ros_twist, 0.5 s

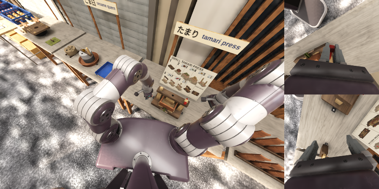R 312 -421 225, 4 -2 -100, 98 21 3, 94. L 375 20 160, 1 1 -100, 90 43 2, 17. Base. Camera 7 7 872, 48 6 -88, 13 -99 0

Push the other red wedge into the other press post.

right_twist: {linear: {x: -0.058, y: -0.248, z: -0.052}, angular: {x: 0.01, y: 0.08, z: 1.18}}
right_gripper: {position: 0.094}
left_twist: {linear: {x: -0.004, y: -0.147, z: 0.102}, angular: {x: 0.01, y: -0.01, z: 1.18}}
left_gripper: {position: 0.000}
cmd_vel: {linear: {x: 0.000, y: 0.000}, angular: {z: 0.000}}
